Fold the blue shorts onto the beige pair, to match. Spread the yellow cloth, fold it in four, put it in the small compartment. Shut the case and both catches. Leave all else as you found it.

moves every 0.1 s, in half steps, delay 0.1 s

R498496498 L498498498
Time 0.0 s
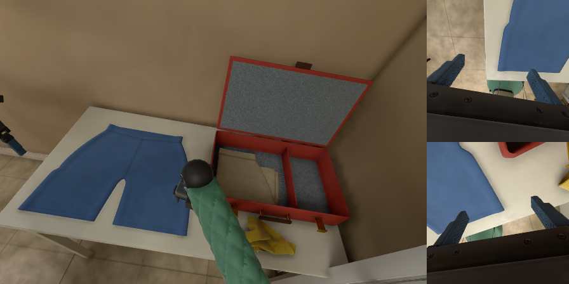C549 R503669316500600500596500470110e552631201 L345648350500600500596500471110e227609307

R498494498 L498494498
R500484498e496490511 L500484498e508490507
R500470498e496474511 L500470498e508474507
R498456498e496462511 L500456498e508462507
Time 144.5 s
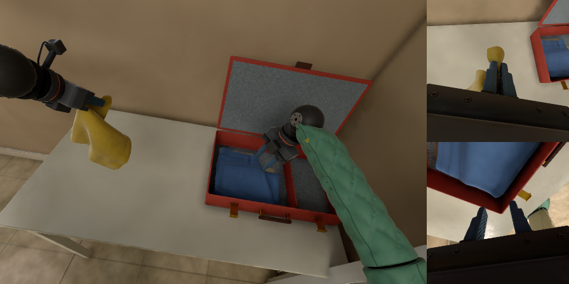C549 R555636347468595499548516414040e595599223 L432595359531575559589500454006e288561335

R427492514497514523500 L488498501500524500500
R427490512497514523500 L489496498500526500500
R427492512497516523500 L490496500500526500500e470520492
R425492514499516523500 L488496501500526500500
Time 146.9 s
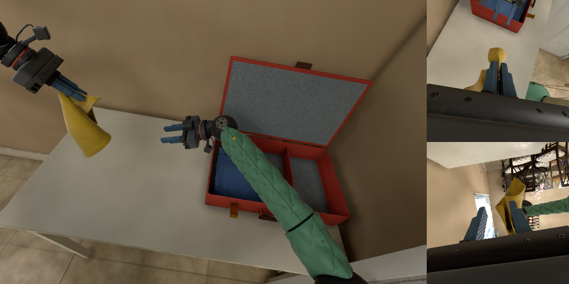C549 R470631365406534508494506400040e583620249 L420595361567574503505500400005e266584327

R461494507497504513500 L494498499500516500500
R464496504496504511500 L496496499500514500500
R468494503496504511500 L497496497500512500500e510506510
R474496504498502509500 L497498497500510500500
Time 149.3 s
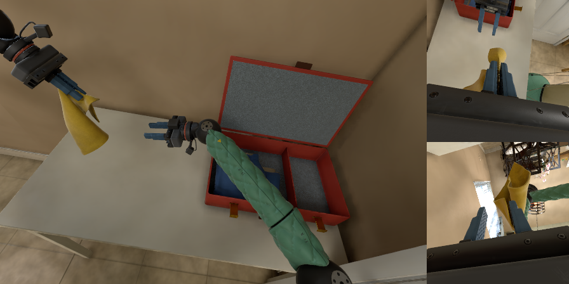C549 R457631368403521511489500401040e579627255 L419594361567574491488499401005e267587329

hold
hold
hold
hold
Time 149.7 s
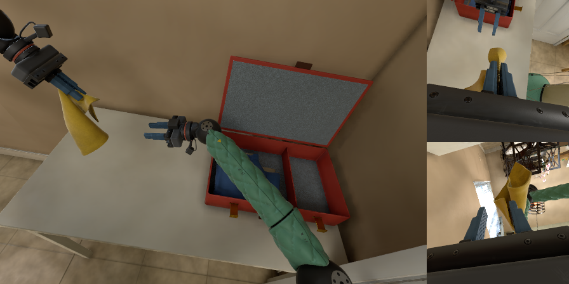C549 R457631368403521511489500401040e579627255 L419594361567574491488499401005e267587329

hold
hold
hold
hold
hold
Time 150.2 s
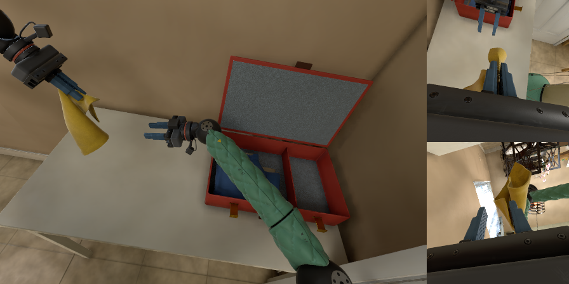C549 R457631368403521511489500401040e579627255 L419594361567574491488499401005e267587329

hold
hold
R487492497500502500488
R471486496500504502500
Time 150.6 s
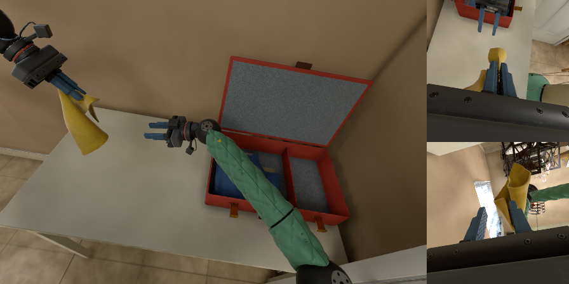C549 R457630368403521512488500401039e579627255 L419594361567574491488499401005e267587329

R458482495500506502500
R452480496500508502500e487492523
R446478498500510502500e487484525
R444478496500510502500
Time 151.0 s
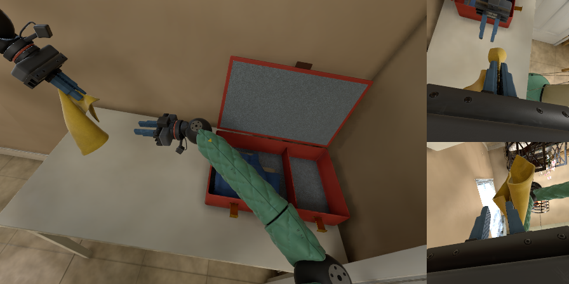C549 R448627367403520516484500401028e578626258 L419594361567574491488499401005e267587329

R441476494500510502500
R442476496500510502500
R444478496500510502500
R450478497500510502500
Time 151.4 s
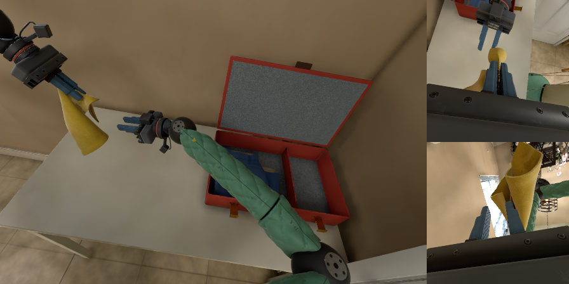C549 R434623367405518524476500403028e575620264 L419594361567574491488499401005e267587329

R456482495500508502500
R467484497500506502500
R481490496
hold
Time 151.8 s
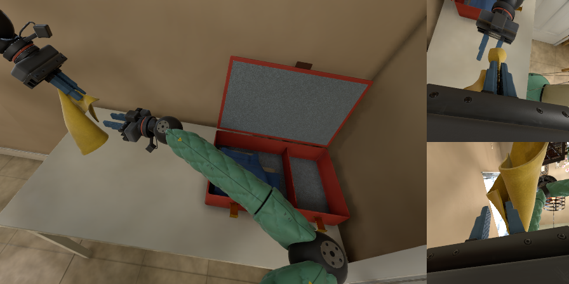C549 R427620367406517528472499404028e573616267 L419594361567574491488499401005e267587329

hold
hold
R494500499
R486504501
R480506502502500500500
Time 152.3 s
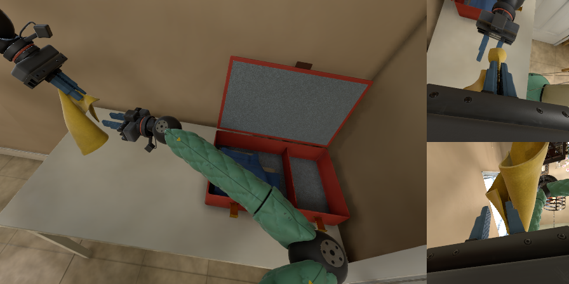C549 R426620367406517528472499404028e572616268 L419594361567574491488499401005e267587329

R477504505
R475504506
R473504506
R471504506
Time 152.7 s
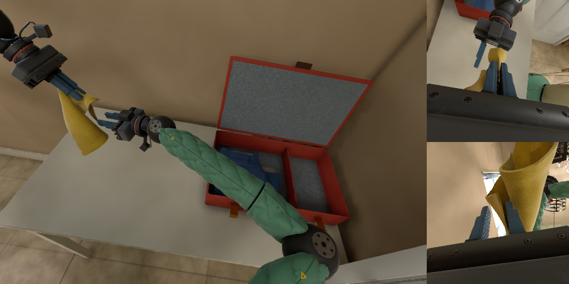C549 R421622369406517528472500404028e568616272 L419594361567574491488499401005e267587329

R471502506
R472500504
R474500504e477498526
R479500505e478500523
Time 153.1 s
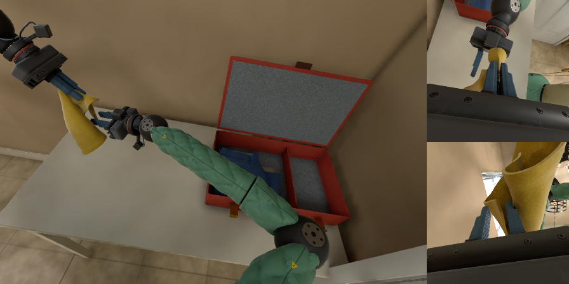C549 R414623371405517528472500404028e565615277 L419594361567574491488499401005e267587329

R482498502e482510518
R487496499
R498496498
hold
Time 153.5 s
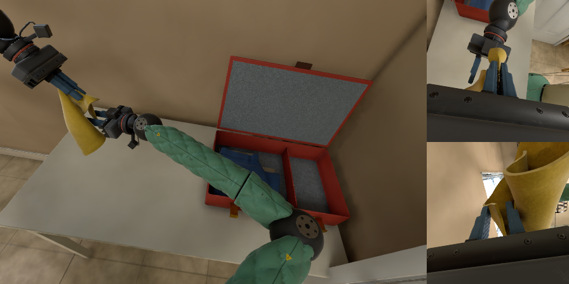C549 R411623372406517528472500404028e563614279 L419594361567574491488499401005e267586329

hold
hold
hold
hold
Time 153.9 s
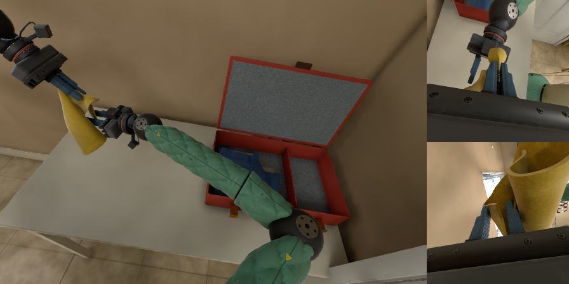C549 R411624372406517528472500404028e563614279 L419594361567574491488499401005e267586329

hold
R501496496500500500493
hold
hold
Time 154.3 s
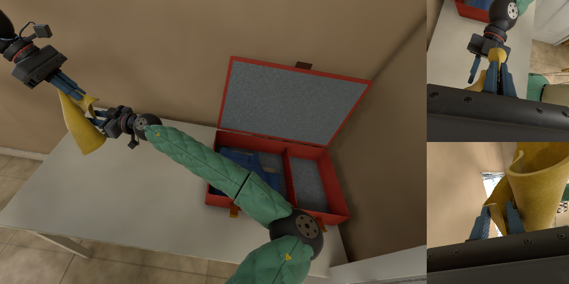C549 R411624372406517528472500404028e563614279 L419594361567574491488499401005e267586329

R502496498500500500493
hold
R502496498500500500495
hold
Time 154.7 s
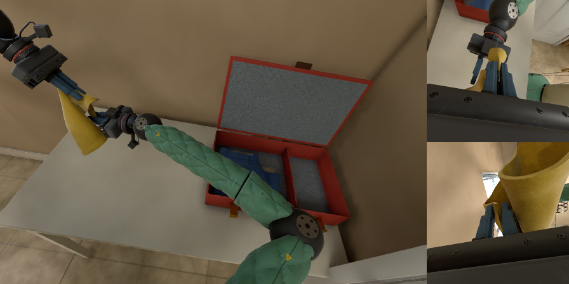C549 R411623372406517528472500404014e563614279 L419594361567574491488499401005e267586329

R501496496502500500497
hold
hold
R500498498
